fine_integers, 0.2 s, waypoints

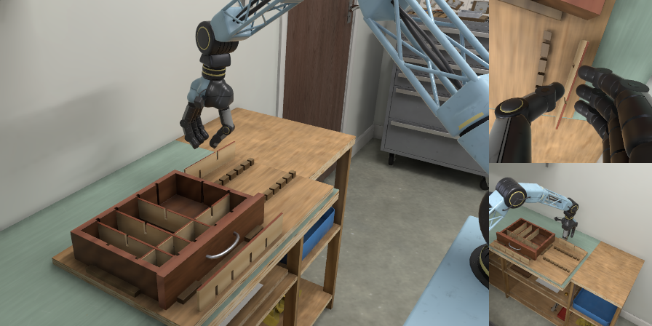R 867 -227 142, 11 4 -99, 96 27 12, 16, tips 0 -21 176, 30 19 178, 0 19 178, -30 18 178. Base. Camera 60 725 700, 52 -73 -45, -81 -59 1
86729,-22659,14217,18576,24527,1536,1650,0,-2118,17585,3034,1870,17819,0,1862,17826,-3034,1805,17805,0,0,0

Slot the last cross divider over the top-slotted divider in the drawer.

88008,-25640,13596,20344,22895,1377,1646,0,-2098,17585,3034,1881,17814,0,1893,17825,-3034,1788,17794,-4,-1,2
